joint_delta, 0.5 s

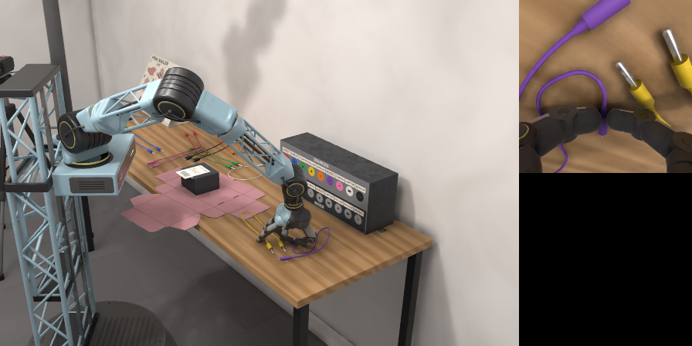R joints 43 61 40 96 -32 37 -150, 747 -111 9, 5 27 -96, -92 39 7, 4, tips 0 -16 158, 30 112 166, 0 11 161, -30 113 166. Torso joints 537. Base. Camera 611 -1929 1112, 1 91 -42, 100 -1 0

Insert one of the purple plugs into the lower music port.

R512472518511510515500496t500510494i500486508m500483490r500488507 B500500500
